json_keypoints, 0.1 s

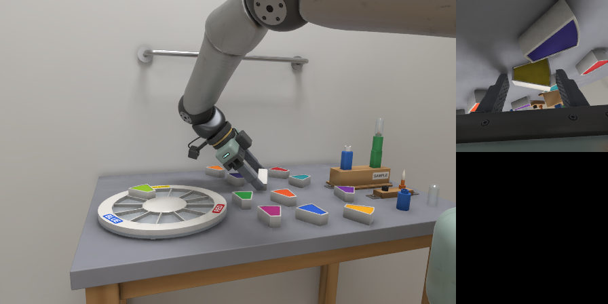R 608 157 809, -10 -67 -73, 87 -41 26, 63. Camera -70 452 1009, 94 -30 -19, -30 -95 2
{"arm": {"points": [620.1, 238.2, 897.0, 571.6, 174.3, 798.6, 644.0, 140.2, 819.9]}}

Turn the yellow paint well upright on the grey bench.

{"arm": {"points": [619.6, 237.7, 896.1, 588.1, 165.9, 802.6, 626.5, 147.8, 813.9]}}
